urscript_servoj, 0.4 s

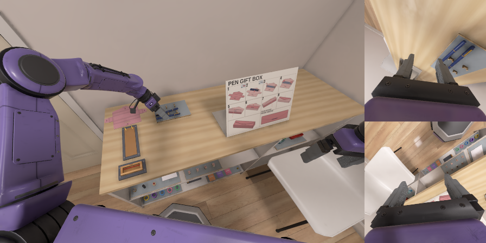R joints 97 98 107 129 -21 -140 87, 335 -388 1033, 0 0 -100, 0 100 0, 94. L joints 127 21 14 84 30 -59 -53, 567 170 885, -1 -57 -82, 79 49 -36, 56. Torso joints 703. Base. Head 8 52. Camera 125 10 1412, 61 9 -79, 14 -99 0
servoj([1.6851, 1.7092, 1.8721, 2.2513, -0.3747, -2.4400, 1.5214]) # right
rq_move(0) # right
servoj([2.2103, 0.3610, 0.2487, 1.4619, 0.5177, -1.0220, -0.9334]) # left
rq_move(103) # left
set_torso([0.703])
set_base([0.000, 0.000, 0.0000])
set_head([0.1389, 0.9074])

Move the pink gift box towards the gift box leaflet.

servoj([2.2647, 0.3434, 0.0138, 1.3728, 0.3452, -1.1449, -0.9413]) # left
set_base([0.000, 0.000, 0.0004])
